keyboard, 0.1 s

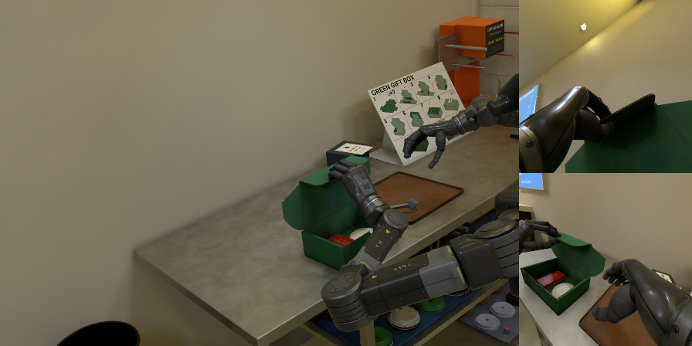R 361 723 1684, -52 81 -26, -78 -34 52, 60, tips 15 10 125, 21 84 126, 4 84 125, -13 85 121, -27 87 109. L 125 683 1567, -50 11 86, 6 99 -9, 7, tips 15 -33 124, 20 -55 125, 5 -56 125, -13 -55 122, -27 -56 109. Base. Camera 914, -6 38 92, 99 14 0

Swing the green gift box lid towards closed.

L> z25 thumb 0 2 0 index 1 -5 -1 middle 0 -4 0 ring 0 2 -1 little 0 -1 1
